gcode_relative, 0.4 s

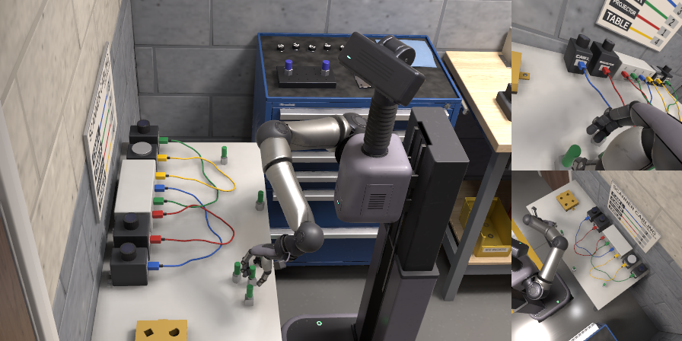R 364 223 92, 25 24 -94, 68 -73 0, 29, tips 13 18 104, 20 59 105, 5 60 105, -8 34 55. Base. Camera 485 1264 1311, -8 -76 -64, -100 6 5

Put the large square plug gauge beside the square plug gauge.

G91 G1 X3.9 Y3.8 Z-27.0 A0.0 B0.0 C0.0 S29.3
